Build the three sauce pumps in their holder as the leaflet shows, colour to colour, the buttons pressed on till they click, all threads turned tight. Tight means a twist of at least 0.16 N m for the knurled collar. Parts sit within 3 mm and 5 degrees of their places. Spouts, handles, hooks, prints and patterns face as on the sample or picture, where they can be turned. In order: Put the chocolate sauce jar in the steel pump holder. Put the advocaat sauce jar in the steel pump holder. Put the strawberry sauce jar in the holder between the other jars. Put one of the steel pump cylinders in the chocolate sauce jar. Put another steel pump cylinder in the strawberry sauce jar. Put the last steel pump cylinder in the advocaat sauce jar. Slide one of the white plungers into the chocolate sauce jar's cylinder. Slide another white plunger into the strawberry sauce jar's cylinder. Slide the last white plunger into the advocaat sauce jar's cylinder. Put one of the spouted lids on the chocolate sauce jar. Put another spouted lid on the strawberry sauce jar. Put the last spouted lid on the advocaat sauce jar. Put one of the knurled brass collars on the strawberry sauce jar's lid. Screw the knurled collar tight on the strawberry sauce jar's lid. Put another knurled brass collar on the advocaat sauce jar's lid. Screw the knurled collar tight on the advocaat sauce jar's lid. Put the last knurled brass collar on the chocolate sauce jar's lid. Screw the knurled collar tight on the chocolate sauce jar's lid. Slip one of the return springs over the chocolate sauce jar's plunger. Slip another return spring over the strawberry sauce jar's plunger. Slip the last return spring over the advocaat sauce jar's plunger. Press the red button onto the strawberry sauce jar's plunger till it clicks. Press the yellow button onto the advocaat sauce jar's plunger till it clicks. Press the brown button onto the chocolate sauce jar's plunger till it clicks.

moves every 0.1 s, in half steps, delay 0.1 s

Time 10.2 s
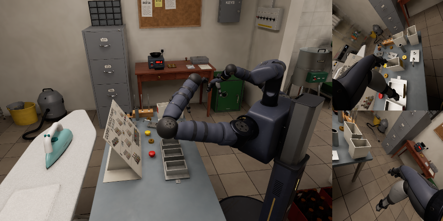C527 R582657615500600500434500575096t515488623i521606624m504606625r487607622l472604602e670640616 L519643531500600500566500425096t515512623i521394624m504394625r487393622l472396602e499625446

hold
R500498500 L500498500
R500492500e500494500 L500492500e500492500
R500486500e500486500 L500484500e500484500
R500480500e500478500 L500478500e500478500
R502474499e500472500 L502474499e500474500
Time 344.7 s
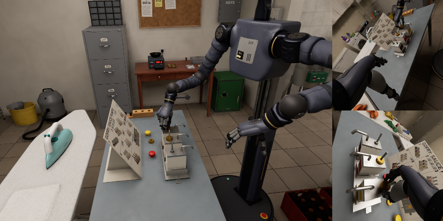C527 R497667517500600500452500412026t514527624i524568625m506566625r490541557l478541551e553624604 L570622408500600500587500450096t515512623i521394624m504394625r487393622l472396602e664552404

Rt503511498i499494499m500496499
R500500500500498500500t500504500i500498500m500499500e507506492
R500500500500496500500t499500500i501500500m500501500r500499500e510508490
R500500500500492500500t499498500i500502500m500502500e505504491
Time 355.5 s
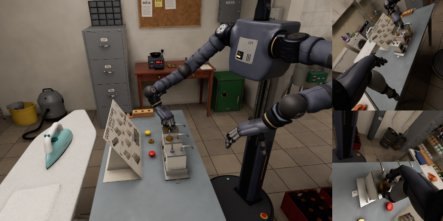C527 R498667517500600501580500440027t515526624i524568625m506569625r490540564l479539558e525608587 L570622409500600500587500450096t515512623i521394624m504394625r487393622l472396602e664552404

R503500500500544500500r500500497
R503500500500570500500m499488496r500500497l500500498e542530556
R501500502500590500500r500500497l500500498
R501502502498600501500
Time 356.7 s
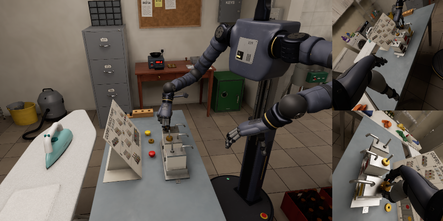C527 R498667517501600500473500404026t515526624i523567625m506568625r490542557l478542551e546620607 L570622409500600500587500450096t515512623i521394624m504394625r487393622l472396602e664552404

R500500500500498500500t501506499i500497499m500497499
R500500500500496500500t500499500i500501500m500501500r500499500
R501500502500492500500t500498500i500502500m500502500
R501500502500484500500t500497500i500503500m500503500
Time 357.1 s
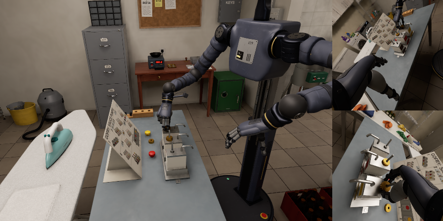C527 R498667517501600500475500403029t515524624i524568625m506569625r490542556l478542551e545619606 L570622409500600500587500450096t515512623i521394624m504394625r487393622l472396602e664552404

R500500500500468500500t500496500i500504500m500504500
R500500500500450500500i500504500m500504500r500498503l501498502
R499500498500426500500i500503500r500499506l500498505
R497500500500408500500r500500505l500499504e443472451
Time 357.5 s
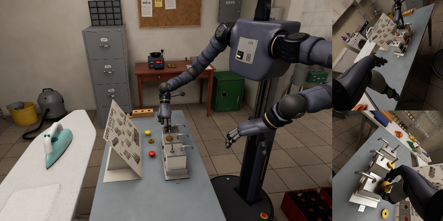C527 R498667517500600500505500400038t514521624i524573625m506574625r490540558l479540552e540617606 L570622409500600500587500450096t515512623i521394624m504394625r487393622l472396602e664552404

R497500500499412498500r500499503l500499503
R499498498499430498500r500500502l500500502
R502498499500460500500r500500502
Rr500500502l500500502
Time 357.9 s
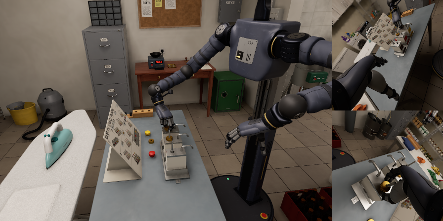C527 R498667516501600500559500419039t514520624i524574625m506574625r490539563l478539557e530611595 L570622408500600500587500450096t515512623i521394624m504394625r487393622l472396602e664552404

R501500502500498500500r500500502
Rl501500502
Rr500501501
Rr500501501
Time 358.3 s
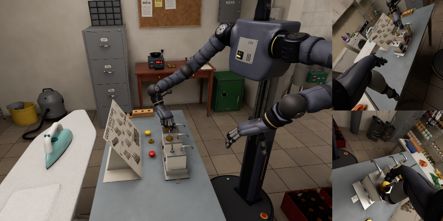C527 R498667517501600500561500421039t514520624i524574625m506574625r490540565l479539559e529610594 L570622409500600500587500450096t515512623i521394624m504394625r487393622l472396602e664552404

hold
Rt501505500i500495500m500495500
hold
Ri500495500m500495500
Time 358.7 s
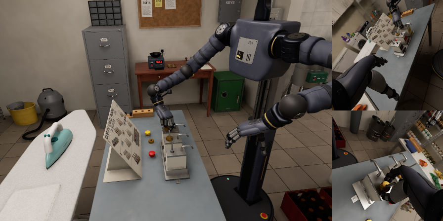C527 R498667517501600500561500421034t515522624i524571625m506572625r490540566l479540559e529610594 L570622409500600500587500450096t515512623i521394624m504394625r487393622l472396602e664552404

Rt500499500i500495500m500495500
Ri500495500m500495500
Rt500501500i500499500m501500500
Rt501511498i499498499m500498499r500500499l500500499
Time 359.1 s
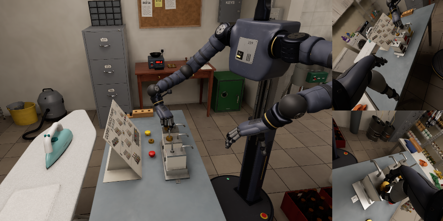C527 R498667517501600500561500421030t515522624i524566626m506567626r490540566l479540559e529610594 L570622409500600500587500450096t515512623i521394624m504394625r487393622l472396602e664552404

Rt502519495i499495498m500495497r500500497l500500497
Rt502522494i499491497m500491496
Rr500500497l501500497
R500500500500508500500i499490497m500489496r500500497
R500498500500526500500t501520494l501501498
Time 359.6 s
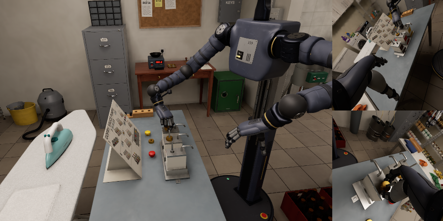C527 R498667517501600500561500421026t515526624i524566625m507567625r490540563l479540556e529610594 L570622409500600500587500450096t515512623i521394624m504394625r487393622l472396602e664552404

R498498501500546500500t502521494m499489496r500500497l500500498
R498500501500566500500l500500498
R501500502500576500500t503522494i498490498r500500497l500500498
R501500502501580502500l500501498e553526540
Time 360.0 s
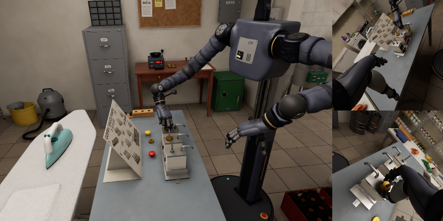C527 R498667517501600501532500405026t514526624i524566625m506567625r491540560l479540554e534613601 L570622409500600500587500450096t515512623i521394624m504394625r487393622l472396602e664552404

R500500500500574500500
R502500499498562501500i498489497r499501499l500501499
R502500499498540501500
R500500500500518500500
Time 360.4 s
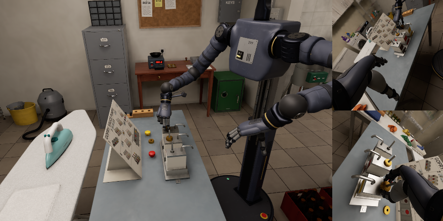C527 R498667517500600500479500402026t514526624i524566625m506567625r490540557l479541552e544618607 L570622409500600500587500450096t515512623i521394624m504394625r487393622l472396602e664552404

Rt504522494i498490497r500501499l500501499
hold
hold
R500500500500498500500t501511497i499495498m500494498
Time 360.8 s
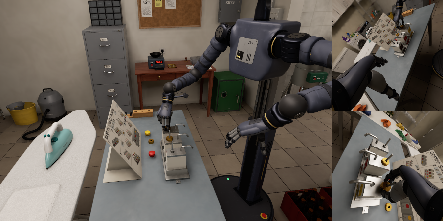C527 R498667517500600500472500404026t515526624i524566625m506567625r490542556l478542551e546619607 L570622409500600500587500450096t515512623i521394624m504394625r487393622l472396602e664552404

R500500500500496500500t499500500i501500500m500501500r500500501l500499501
R500500500500492500500t500499500i500501500m500502500
R500500500500486500500t500498500i500503500m500503500
R500500500500472500500t500497500i500504500m500504500
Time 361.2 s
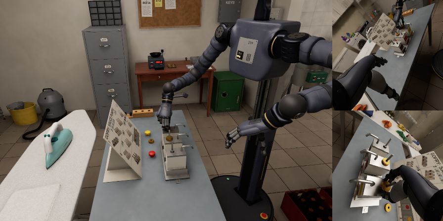C527 R498667517500600500475500403029t515524624i524567625m506568625r490542557l478541552e545619607 L570622409500600500587500450096t515512623i521394624m504394625r487393622l472396602e664552404

R500500500500458500500t500496500i500506500m500504500r500499502l501500501
R500500500500438500500t500496500m500503500r500499504l500500503
R498500501500424500500t500498500l500500503
R497498500500428500500l500500503
